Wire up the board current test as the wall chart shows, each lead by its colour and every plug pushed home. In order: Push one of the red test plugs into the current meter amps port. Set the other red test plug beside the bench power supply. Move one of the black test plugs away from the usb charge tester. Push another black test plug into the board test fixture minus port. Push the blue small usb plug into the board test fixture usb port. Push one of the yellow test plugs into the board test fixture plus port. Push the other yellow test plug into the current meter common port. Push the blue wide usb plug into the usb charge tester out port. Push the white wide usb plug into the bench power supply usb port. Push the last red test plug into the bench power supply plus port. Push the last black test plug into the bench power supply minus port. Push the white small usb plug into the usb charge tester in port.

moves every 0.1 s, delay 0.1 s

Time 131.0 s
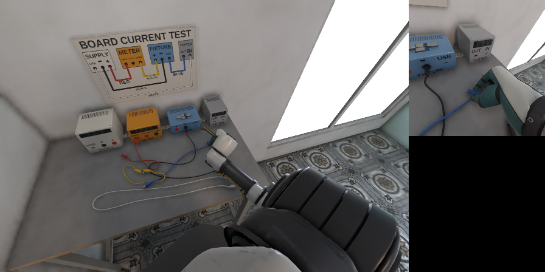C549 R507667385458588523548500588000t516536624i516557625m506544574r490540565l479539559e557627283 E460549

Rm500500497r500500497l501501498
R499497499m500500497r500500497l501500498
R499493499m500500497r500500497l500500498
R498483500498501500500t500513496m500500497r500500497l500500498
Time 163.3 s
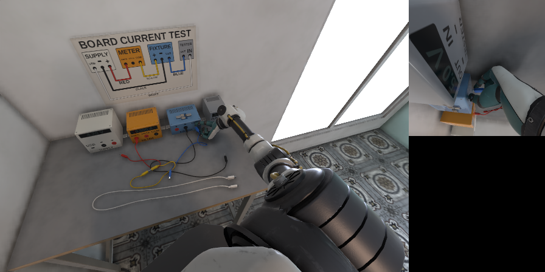C549 R490661405407511534505598481008t520532625i516563626m507546562r489543556l478542551e551612314 E460549

R501498488t498504499
R501498489t497505499
R501498491t497505499
R500499494
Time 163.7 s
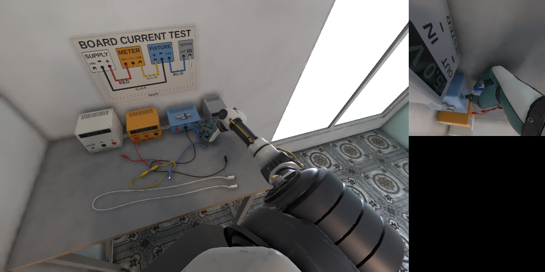C549 R490661401407511534505598481007t520532625i516563626m507546562r489543556l478542551e555613311 E460549

hold
hold
hold
R501498495
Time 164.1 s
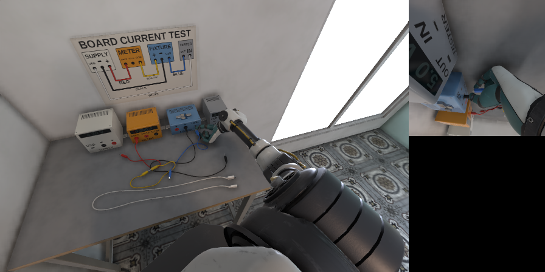C549 R490661400407511534505598481005t519535624i516563626m507546562r489543556l478542551e556613310 E460549

R502498491
R504498488
R503498489
R502498492
